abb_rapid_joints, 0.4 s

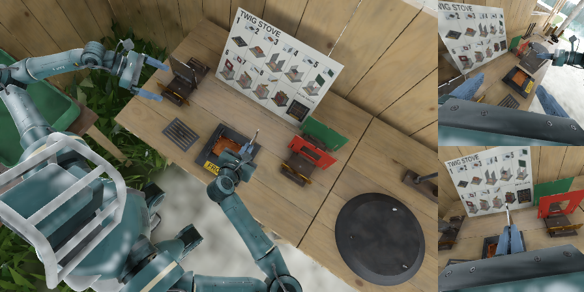R joints 84 48 -85 130 -148 71 74, 504 -102 197, 82 24 -52, 28 -96 0, 3. L joints 30 87 -16 126 -65 44 -11, 431 229 275, 53 -70 -47, -74 -66 14, 110. Torso joints 357. Base. Camera 227 -252 1122, 22 22 -95, 73 -68 1
T_ROB_R: MoveAbsJ [83.7,47.9,-84.7,130.1,-147.9,71.1,73.7], vmax, fine, tool0;
T_ROB_R: g_MoveTo 2.9;
T_ROB_L: MoveAbsJ [30.3,86.6,-15.6,126.1,-65.3,44.2,-11.2], vmax, fine, tool0;
T_ROB_L: g_MoveTo 110.0;
Set_torso [356.5];
Set_base [0.0,0.0,0.0];

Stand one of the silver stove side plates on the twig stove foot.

T_ROB_R: MoveAbsJ [83.3,48.0,-84.8,130.5,-148.7,71.5,74.2], vmax, fine, tool0;
T_ROB_R: g_MoveTo 0.0;
T_ROB_L: MoveAbsJ [30.1,86.8,-15.6,126.1,-65.1,43.9,-11.4], vmax, fine, tool0;
Set_base [0.0,0.1,0.0];
